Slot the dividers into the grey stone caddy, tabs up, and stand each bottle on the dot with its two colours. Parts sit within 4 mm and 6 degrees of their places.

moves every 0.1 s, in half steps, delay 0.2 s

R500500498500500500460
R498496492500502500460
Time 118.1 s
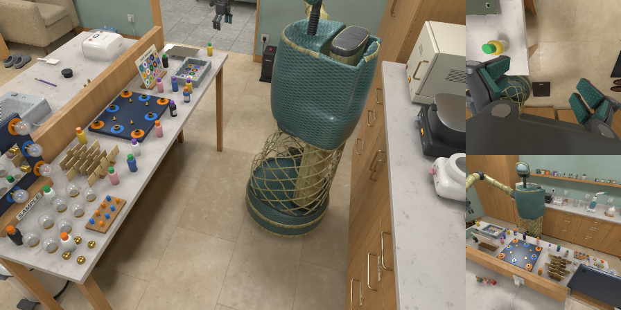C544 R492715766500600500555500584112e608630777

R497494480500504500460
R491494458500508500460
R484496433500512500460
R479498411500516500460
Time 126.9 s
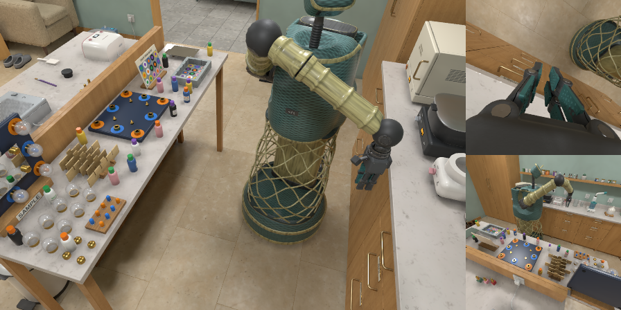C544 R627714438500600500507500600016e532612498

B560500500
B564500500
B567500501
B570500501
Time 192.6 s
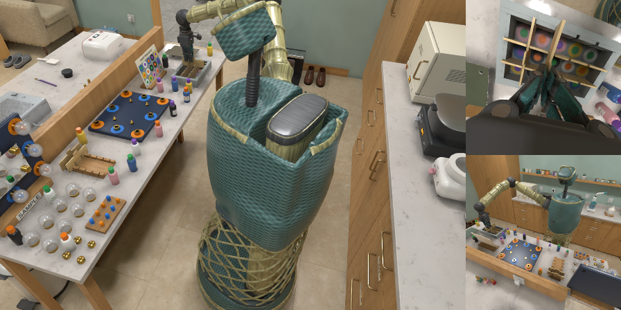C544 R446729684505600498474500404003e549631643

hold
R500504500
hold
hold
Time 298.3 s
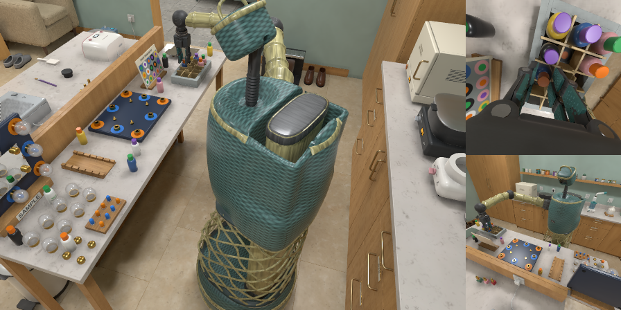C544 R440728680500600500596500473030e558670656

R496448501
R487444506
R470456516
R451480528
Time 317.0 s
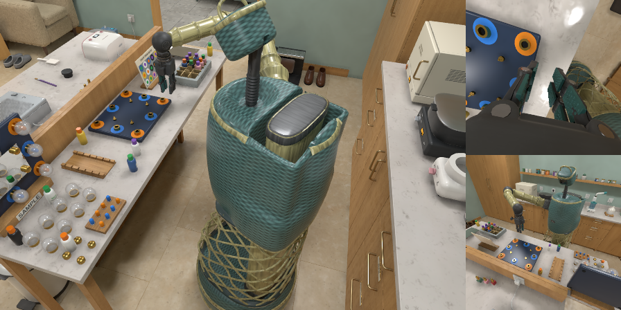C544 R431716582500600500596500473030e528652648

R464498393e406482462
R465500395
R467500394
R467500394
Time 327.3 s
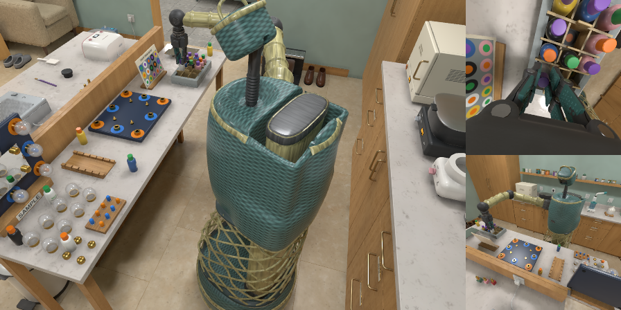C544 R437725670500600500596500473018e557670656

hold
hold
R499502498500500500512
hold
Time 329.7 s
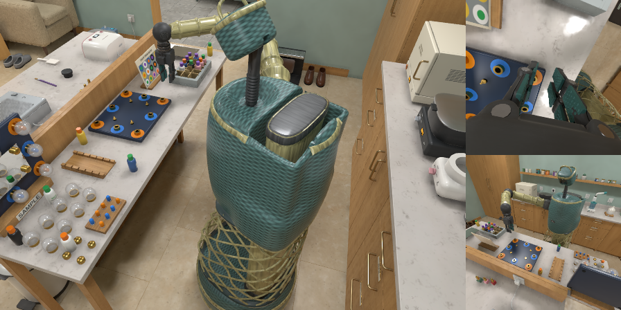C544 R428717607500600500596500473030e537660652

R482500387e431484481
R480500388e429482477
R483500388e425480473
R483498388e421482468
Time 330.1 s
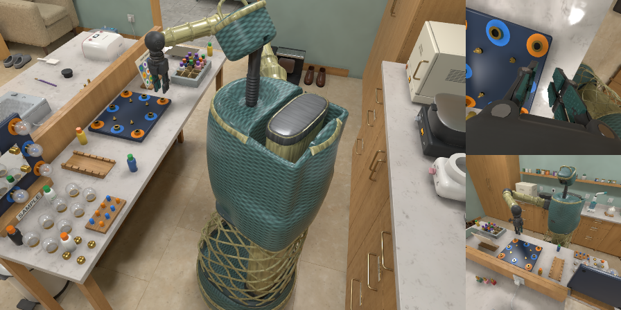C544 R424716583500600500596500473030e523656648

R483498388
R482500390
R482500390
R482500387e415484450
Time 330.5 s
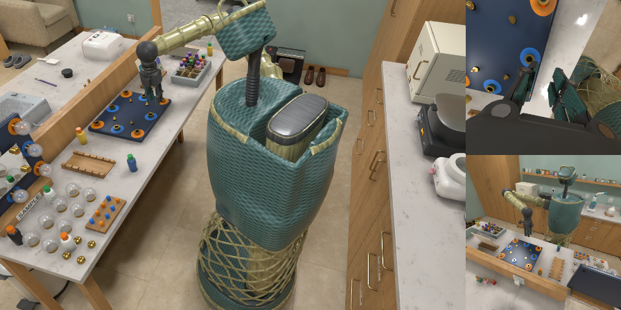C544 R421716559500600500596500473030e506651640

R483500388e417484446
R483500388e417484440
R483500388e419486436
R483498388e421486432
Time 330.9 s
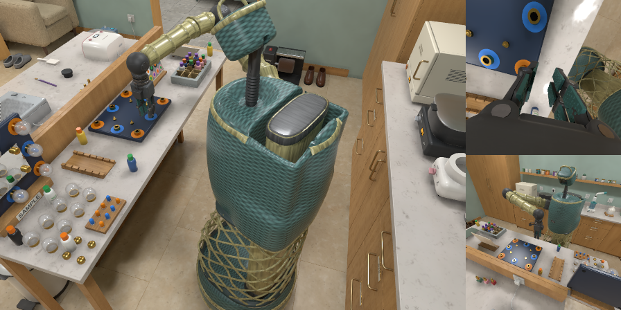C544 R417716535500600501596500473030e487647628

R482498390e423486428
R483500388e425488424
R484500393e431488422
R483500398e436492423
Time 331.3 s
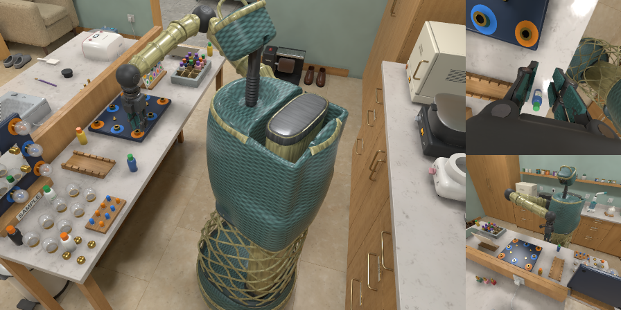C544 R413716511500600500596500473030e470644612

R486502412e447496433
R490510429e457502445
R493516452
R496518472
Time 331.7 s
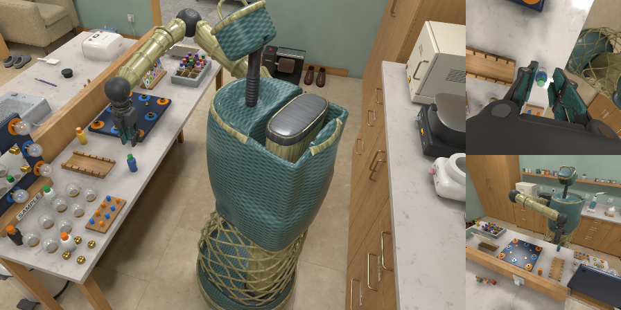C544 R410717490500600500596500473030e458642597

R499514488500500500500
hold
R500502500
hold
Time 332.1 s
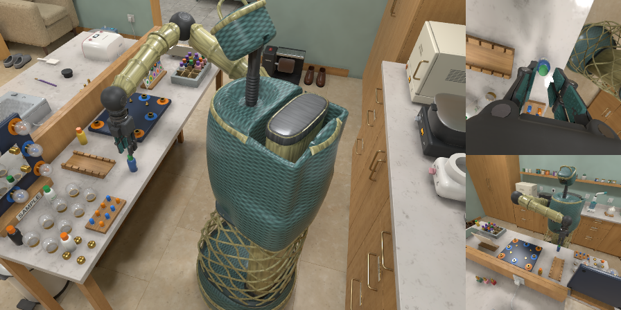C544 R409720485500600501596500473030e455643594

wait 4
R501502502
hold
hold
hold
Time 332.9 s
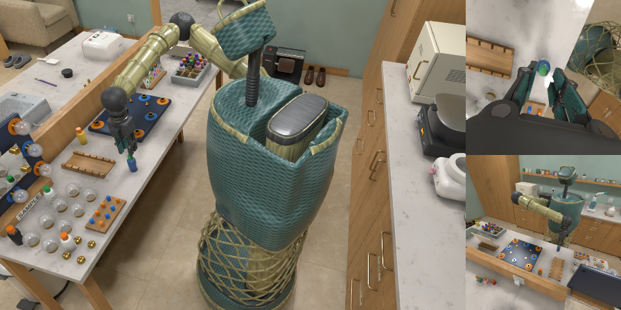C544 R409720485500600500596500473030e456644595

R500512500
R500526500
R502538499
R502540499
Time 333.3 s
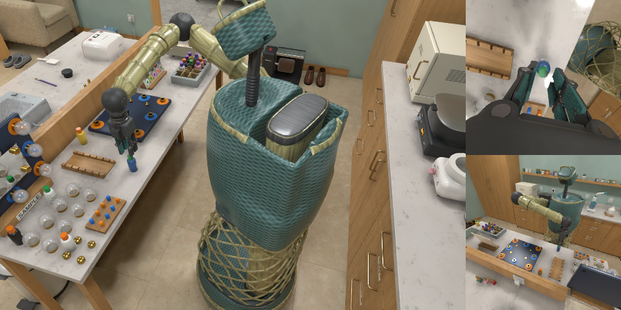C544 R409723485500600500596500473030e455645595

R500532500
R500522500
R500512500
hold
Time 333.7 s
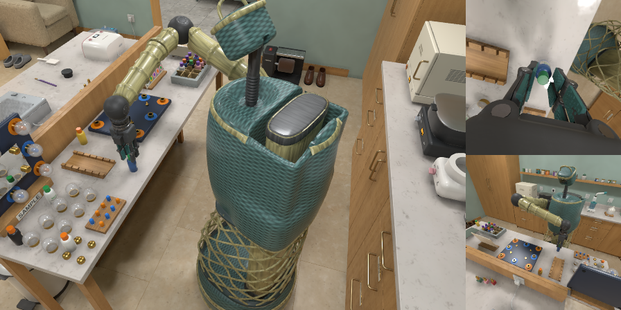C544 R409730485500600500596500473030e454648594

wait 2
R500498500498500501482
hold
R500500500500500500500
hold
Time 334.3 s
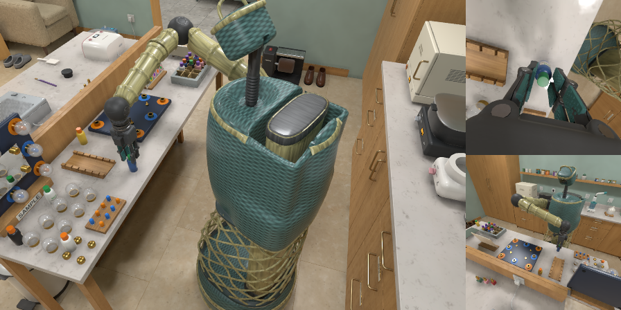C544 R409730485500600500596500473027e454648595

hold
R500500500500500500493
R500490500500500500504
R500468500
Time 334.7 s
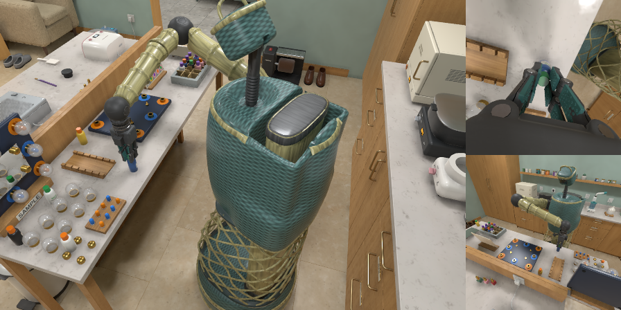C544 R409730485500600500596500473017e454648595

R502442499
R502420499
R502406506
R504402518e530464515
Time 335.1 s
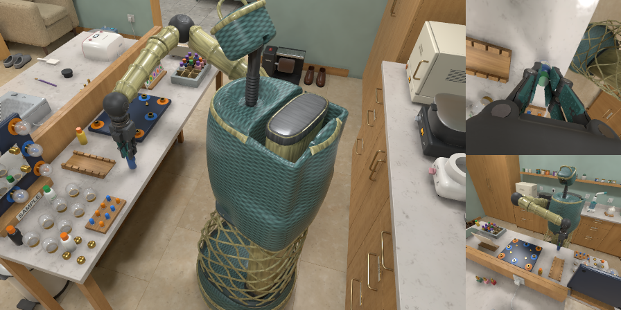C544 R409722485500600500596500473017e456642595

R505414539
R508432562
R511456585
R515482603
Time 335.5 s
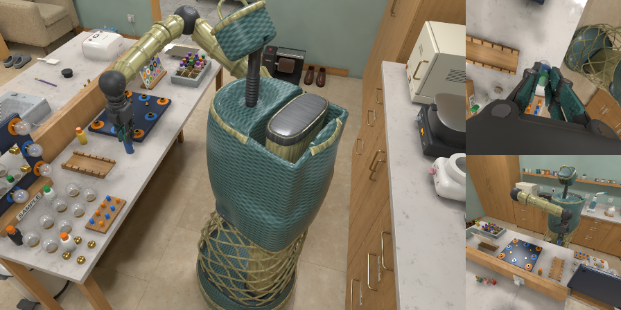C544 R410703491499600500596501473017e464636601

R516498610
R517502612
R517500612e571524574
R517498612
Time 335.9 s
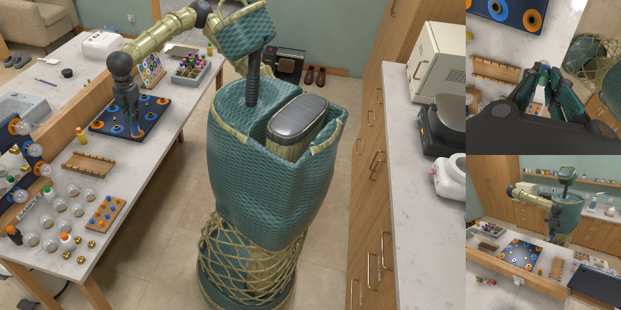C544 R413699513499600499596500473017e479638617

R515500613
R516500610
R517500609
R516498610e577526552
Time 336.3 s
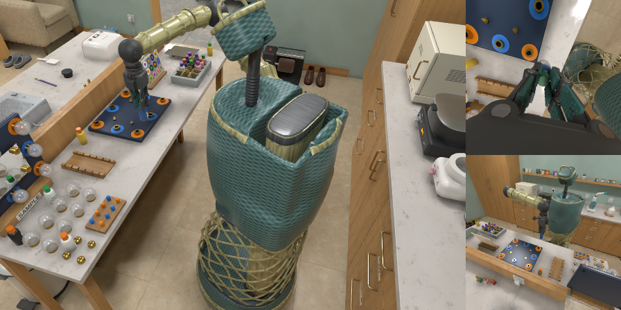C544 R417699537500600499596500473017e496643632

R515500613e576528547
R514500611e575526543
R516500610e571524535
R517498609e572524533
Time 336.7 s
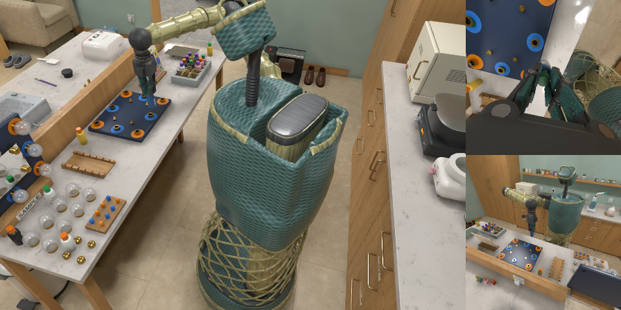C544 R420699561500600499596500473017e512649642

R516498610
R516498610
R516500610
R516500610
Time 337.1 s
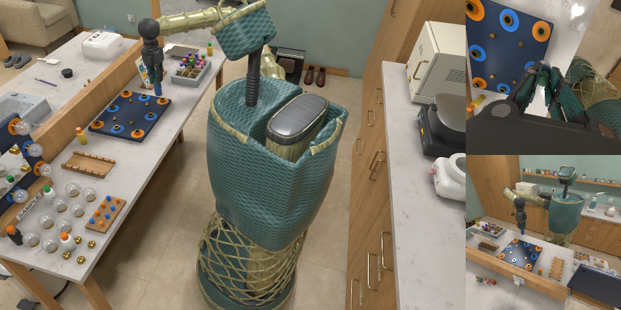C544 R424699585500600499596500473017e528654649

R516500610e554524516
R516498610
R514500611
R516500610
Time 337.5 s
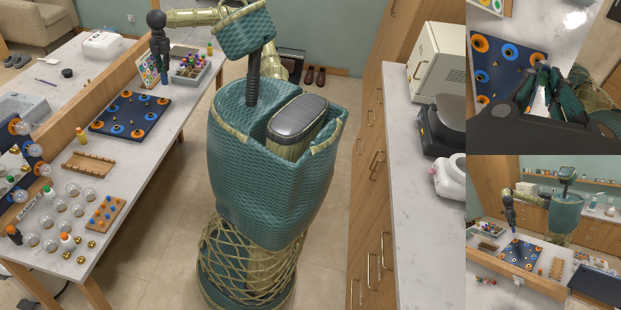C544 R427699609500600499596500473017e540658652

R516498610
R516498610e531518506
R515498606
R514500601
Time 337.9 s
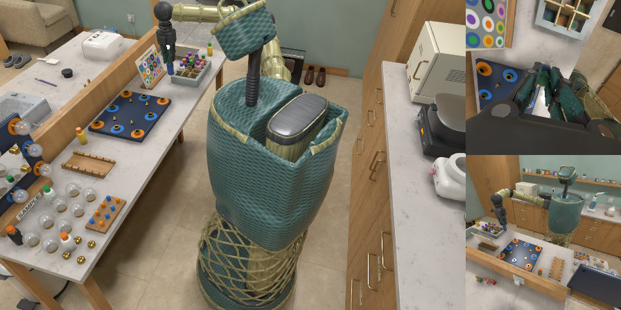C544 R431699633500600499596500473017e549661654

R511502588
R508508568
R503514546
R503520526
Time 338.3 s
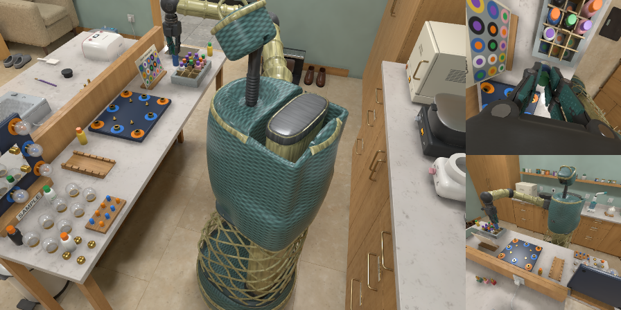C544 R434700654500600499596500473017e552663654

R501522512500500500500
R500518503
R499510498
R499504498
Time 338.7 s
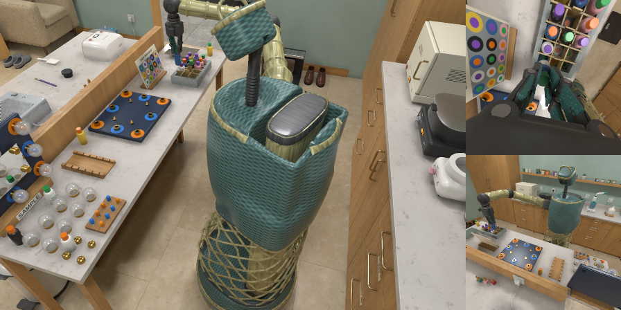C544 R434704660500600499596500473017e553665655

hold
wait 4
R499496496
hold
hold
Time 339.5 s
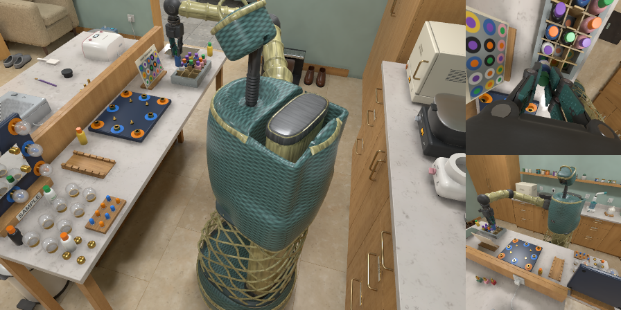C544 R434705660500600499596500473017e553665655

hold
R500514497503500500500
R501530494504500502500
R500538497
